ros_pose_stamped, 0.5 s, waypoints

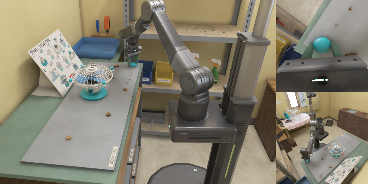R 362 -588 880, 0 0 -100, 80 60 0, 52. Base. Camera 338 989 1578, -1 -86 -51, -100 0 1
pose: {position: {x: 0.3618, y: -0.5881, z: 0.8796}, orientation: {x: 0.450, y: 0.893, z: -0.002, w: 0.000}}
gripper: {position: 0.0521}
base: {forward: 0.0000, left: 0.0000, turn_left: 0.000}

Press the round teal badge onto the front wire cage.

pose: {position: {x: 0.3776, y: -0.5593, z: 0.9278}, orientation: {x: 0.450, y: 0.893, z: -0.002, w: 0.000}}
gripper: {position: 0.0422}
base: {forward: 0.0000, left: -0.0001, turn_left: 0.000}
